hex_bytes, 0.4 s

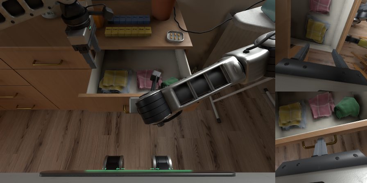R 31 439 228, -1 87 50, 100 0 1, 0. L -152 327 359, 9 100 1, 1 1 -100, 76. Base. Head 0 57. Camera 1197, 0 84 54, 100 0 0

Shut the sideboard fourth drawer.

82280081A7FB81E802FF98008008008008008004FD800800800800800
